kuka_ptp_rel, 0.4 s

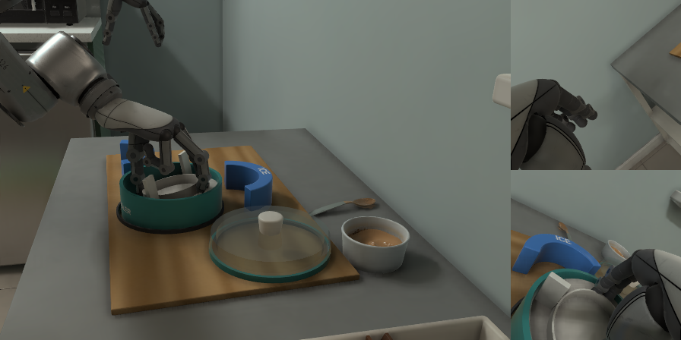R joints 115 54 -121 127 49 -73 131, 652 -159 812, 22 -7 -97, 90 -37 23, 84, tips 10 1 135, 25 100 137, 7 103 135, -11 46 60. L joints 59 98 -32 129 87 -78 52, 540 389 957, 0 0 -100, -100 0 0, 104, tips 9 10 133, 25 -112 135, 6 -113 135, -11 -113 131. Torso joints 460. Base. Camera 696 -894 1118, 11 93 -36, 99 -11 2

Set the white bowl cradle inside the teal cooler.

R: PTP_REL {A1 0.14, A2 0.06, A3 0.01, A4 0.26, A5 0.00, A6 -0.18, A7 0.13}
R: GRIP(88.1)
R: SET_thumb({thumb_x -2.2, thumb_y -18.0, thumb_z -1.3})
R: SET_index({index_x 0.5, index_y 8.8, index_z -1.7})
R: SET_middle({middle_x -0.3, middle_y -6.1, middle_z -0.3})
R: SET_ring({ring_x 0.0, ring_y -1.5, ring_z 6.0})
L: PTP_REL {A1 -0.12, A2 0.37, A3 0.13, A4 0.20, A5 0.18, A6 0.25, A7 0.02}
